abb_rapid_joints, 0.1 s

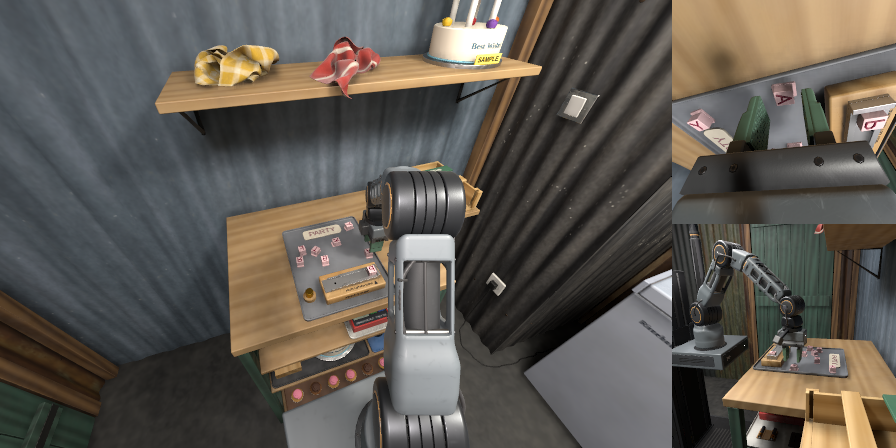R joints 20 33 96 0 51 76, 514 -168 922, 0 1 -100, -99 11 0, 38. Torso joints 489. Base. Camera 19 137 1523, 69 -25 -67, -34 -94 0
MoveAbsJ [20.5,33.1,96.2,0.4,50.8,75.6], vmax, fine, tool0;
g_MoveTo 37.8;
Set_torso [488.6];
Set_base [0.0,0.0,0.0];

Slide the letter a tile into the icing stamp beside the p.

MoveAbsJ [20.5,33.5,96.0,0.3,50.2,75.5], vmax, fine, tool0;
Set_base [0.1,0.0,0.0];
